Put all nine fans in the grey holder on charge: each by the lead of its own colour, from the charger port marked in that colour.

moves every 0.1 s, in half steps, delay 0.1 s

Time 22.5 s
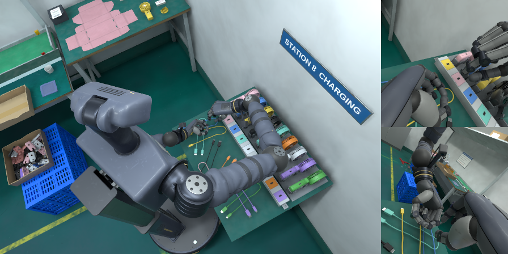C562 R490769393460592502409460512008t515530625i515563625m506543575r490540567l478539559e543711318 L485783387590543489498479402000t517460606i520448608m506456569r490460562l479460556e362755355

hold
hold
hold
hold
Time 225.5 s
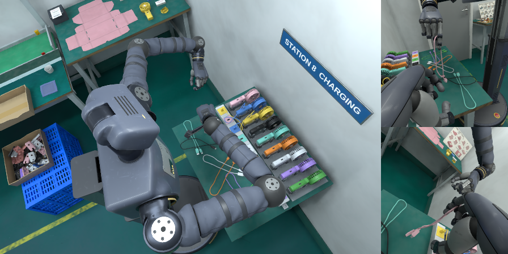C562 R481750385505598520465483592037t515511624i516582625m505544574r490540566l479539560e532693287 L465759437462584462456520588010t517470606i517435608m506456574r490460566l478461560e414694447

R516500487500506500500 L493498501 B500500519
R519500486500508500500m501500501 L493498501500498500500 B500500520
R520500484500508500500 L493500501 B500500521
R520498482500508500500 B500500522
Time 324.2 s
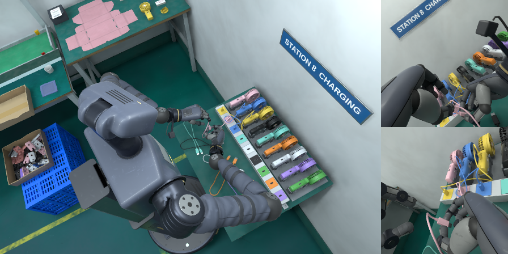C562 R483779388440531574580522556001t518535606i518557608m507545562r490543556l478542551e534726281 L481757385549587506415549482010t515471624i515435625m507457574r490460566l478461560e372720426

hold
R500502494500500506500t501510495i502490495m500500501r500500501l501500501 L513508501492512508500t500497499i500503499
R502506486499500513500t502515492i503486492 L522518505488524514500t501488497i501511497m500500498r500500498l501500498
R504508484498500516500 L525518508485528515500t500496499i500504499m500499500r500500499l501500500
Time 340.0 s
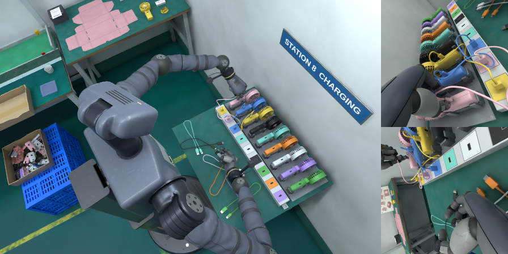C562 R494777358430491571539578549012t517528606i518566608m506543574r490540566l478539559e526728240 L524783433511599503440504580000t510461625i516446626m506455563r490457556l478458551e436708435

L502492505
L505486504
L507480503t506488497i502512496
L505480504t506491498i502509497m500500501r500500501
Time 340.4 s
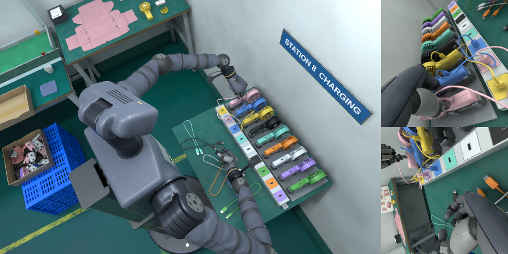C562 R494777358430491571539578549012t517528606i518566608m506543574r490540566l478539559e526728240 L524781434511599503440504580000t510461625i516446626m506455563r490457556l478458551e436707435

L506482502m500501502l501501501e505484504
L504488502i501509497m500501503r500501502l501501502
Lr500501502
Lt505490497i501510497
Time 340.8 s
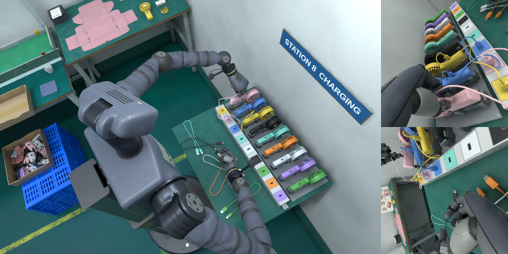C562 R494777358430491571539578549012t517528606i518566608m506543574r490540566l478539559e526728240 L525778434511599503440504580000t511462625i516445626m506456565r490458558l479459553e437705436

Lt505489497i502511497
Lt505488497i502513496m500500499r500499499
Lt505486496i502513495m500499498r500499498l500500499
Lt505484495i502514495l500499498
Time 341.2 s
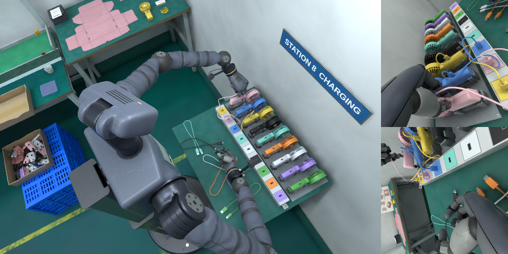C562 R494777358430491571539578549012t517528606i518566608m506543574r490540566l478539559e526728240 L525778434511599503440504580000t511463625i517447626m506456565r490458558l479459553e437705436

Lt505483495i502515495m500499498r500499498
hold
hold
hold
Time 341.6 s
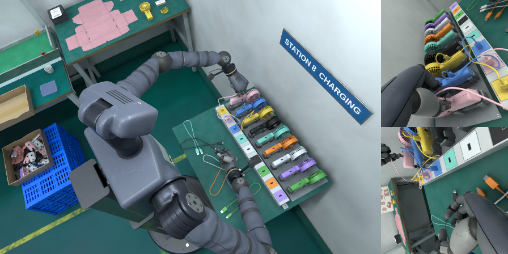C562 R494777358430491571539578549012t517528606i518566608m506543574r490540566l478539559e526728240 L525778434511599503440504580000t510463625i516447626m506455563r490457556l478458551e437705436

hold
L500502500
L499504497
L499504497
L499506497
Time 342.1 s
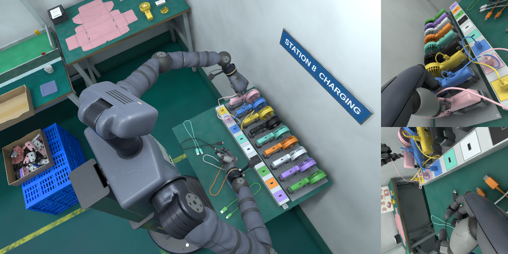C562 R494777358430491571539578549012t517528606i518566608m506543574r490540566l478539559e526728240 L525778434511599503440504580000t510463625i516447626m506455563r490457556l478458551e437705435

L499508497
L499508497
L497510497
L494514498
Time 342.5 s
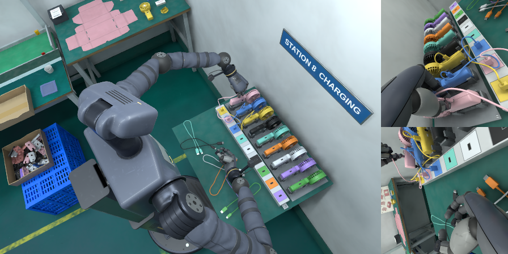C562 R494777358430491571539578549012t517528606i518566608m506543574r490540566l478539559e526728240 L525779434511599503440504580000t510463625i516448626m506455563r490457556l478458551e437705435

L494516498
L493518497
L492520499
L492520499
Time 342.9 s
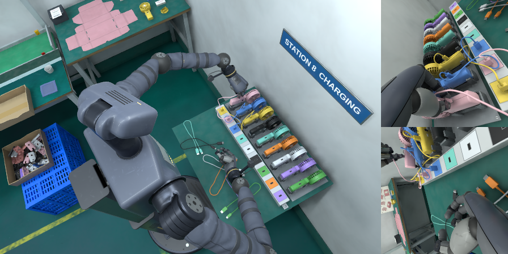C562 R494777358430491571539578549012t517528606i518566608m506543574r490540566l478539559e526728240 L525779433512599504440504580000t509462625i516448626m506455563r490457556l478458551e436706435

L492520499
L492522499
hold
hold
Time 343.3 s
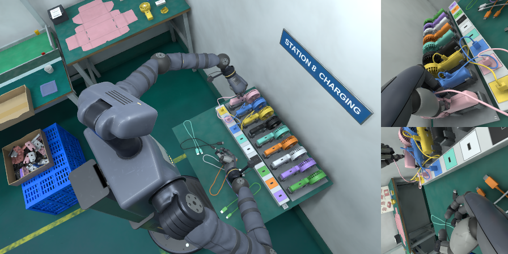C562 R494777358430491571539578549012t517528606i518566608m506543574r490540566l478539559e526728240 L525780433512599504440504580000t508462625i516448626m506455563r490457556l478458551e436706435

hold
L496514500t508485496i502511496m500501501
L498510499t508493498i501503499m500501505r500501502l500500502
L500506500t507503499i499493500m500502510r500501505l501503505
L500502500t506506499i498487500m500500508r500502505l501504506
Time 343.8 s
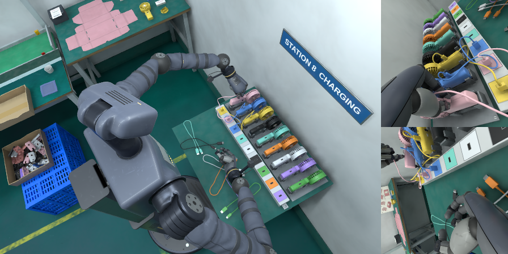C562 R494777358430491571539578549012t517528606i518566608m506543574r490540566l478539559e526728240 L525780433512599504440504580000t508463625i517448626m506455564r490457557l478458552e436706435

L501500498t505506499i498489498m500500507l501502506
L503498499t503504499i499493499m500500504r500500502
L502496501500494500500t501501500i500499500m500500504r500500502
L504492506500488500500r500500502
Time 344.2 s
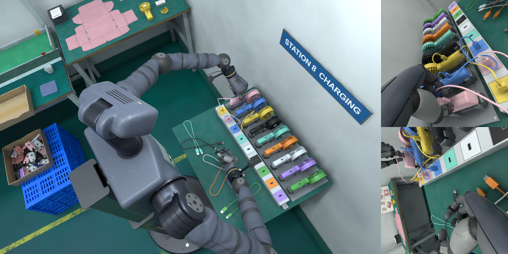C562 R494777358430491571539578549012t517528606i518566608m506543574r490540566l478539559e526728240 L525780433511599503440504580008t515469624i515437625m506456574r490459562l479461559e436706435

L503492508500486500500r500500502
L504492506500488500500
L503494503500492500500m500500499r500501501
Lr500501501
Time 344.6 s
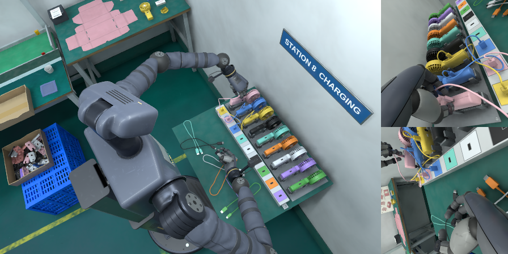C562 R494777358430491571539578549012t517528606i518566608m506543574r490540566l478539559e526728240 L526779434511599504433504574008t515469624i515437625m506456576r490459565l479461559e435705436

Lm500500498
Lr500500501
Lt499497500i500503500
L503500499t499496500
L505500498t500496500i500504500
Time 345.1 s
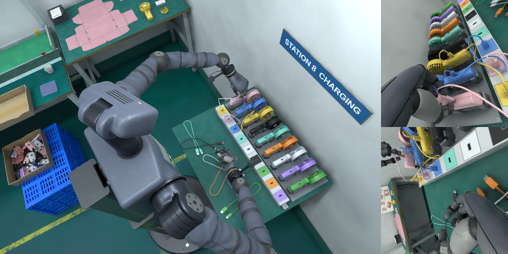C562 R494777358430491571539578549012t517528606i518566608m506543574r490540566l478539559e526728240 L526778434511599504432504573007t515469624i515438625m507456574r490460566l479461559e434705437

L503500497t500496500i500504500
Lt500496500i500504500
Lt500496500i500504500
Lt500501500i500504500
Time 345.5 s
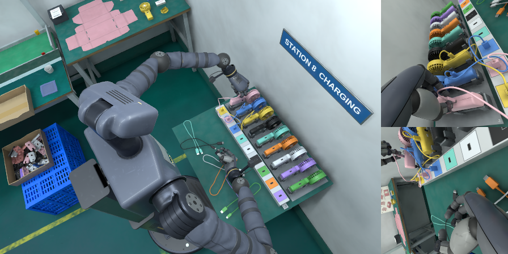C562 R494777358430491571539578549012t517528606i518566608m506543574r490540566l478539559e526728240 L527778434511599504432504573000t515464624i516443625m506456574r490460566l479461559e435705436

Lt501496499i501503499
Lt501490497i501508497m500501498r500500498l500500499
Lt502485495i502512495m500500497r500500497l500500497
Lt502485495i502512495m500500497l501500497
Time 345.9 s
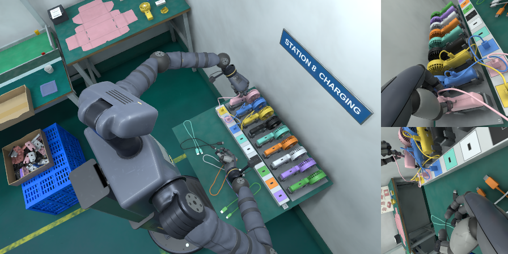C562 R494777358430491571539578549012t517528606i518566608m506543574r490540566l478539559e526728240 L526778434511599504432504573000t515464625i516445625m506456574r490460566l479461559e435705436

Lm500500497r500500497
Lt502488497i502510497m500500497r500500497l501499497
Lt501492498i501506498m500500497
Lt501494498i501505498m500500497r500500497l500500498
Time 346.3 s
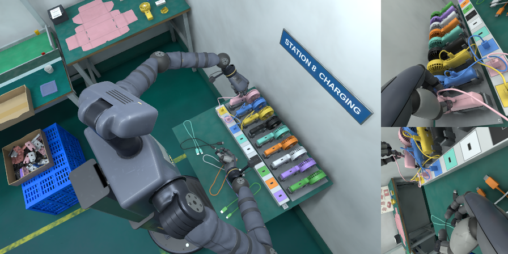C562 R494777358430491571539578549012t517528606i518566608m506543574r490540566l478539559e526728240 L526778434511599504432504573000t515463624i516445625m507456570r491460562l480461556e435705436

L501500498500496500500t501493498m500500497r499499498l499499499
L503498499500492500500
L502496501500488500500
L501496498500484500500
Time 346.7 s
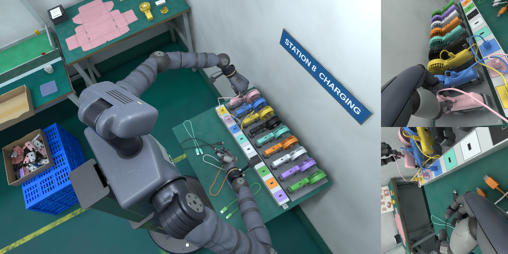C562 R494777358430491571539578549012t517528606i518566608m506543574r490540566l478539559e526728240 L527778434510599505430504571000t515463624i517445625m507456566r490459559l478460553e434705437

L501498498500482500500
L501498498500482500500e492488508
hold
L500498500500496500500
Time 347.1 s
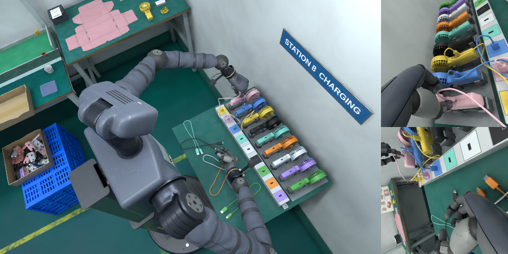C562 R494777358430491571539578549012t517528606i518566608m506543574r490540566l478539559e526728240 L527778434509599506422503562000t515463625i517444625m507456566r490459559l478459553e432703438

hold
hold
L500500500500504500500
L499500502500506500500
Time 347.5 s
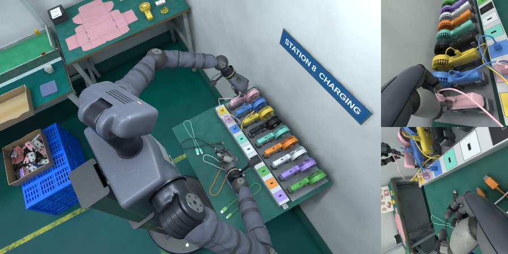C562 R494777358430491571539578549012t517528606i518566608m506543574r490540566l478539559e526728240 L527778434509599506420503560000t515463625i517444625m507456566r490459559l478459553e432702438

L499500502500506500500
L499500502500506500500
L497500501500504500500
hold
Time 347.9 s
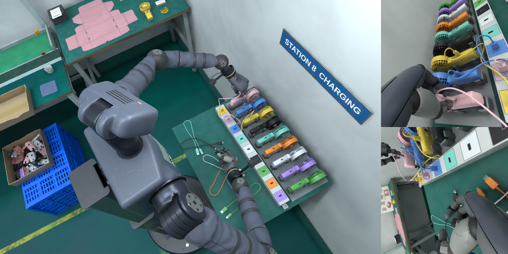C562 R494777358430491571539578549012t517528606i518566608m506543574r490540566l478539559e526728240 L527778434509599506423503564000t515462624i517444625m507456566r490459559l478459553e433703438

L500500500
hold
L500500500500502500500
L500500500500506500500
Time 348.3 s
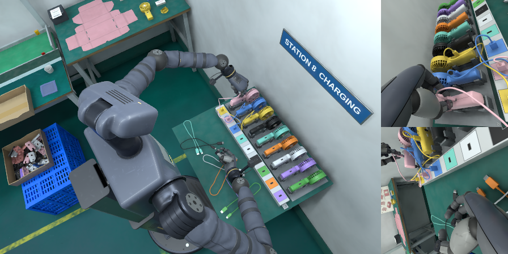C562 R494777358430491571539578549012t517528606i518566608m506543574r490540566l478539559e526728240 L526778434509599506424504565000t515462624i517444625m507456566r490459559l478459553e433703438

L500500500500510500500
L499500502500514500500
L497500501500514500500
hold
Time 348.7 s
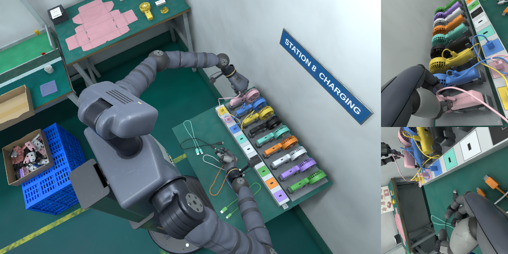C562 R494777358430491571539578549012t517528606i518566608m506543574r490540566l478539559e526728240 L526778434510599505429504570000t515462624i517444625m507456566r490459559l478459553e434704437

hold
L500502500500502500500
L500504500
L498506499
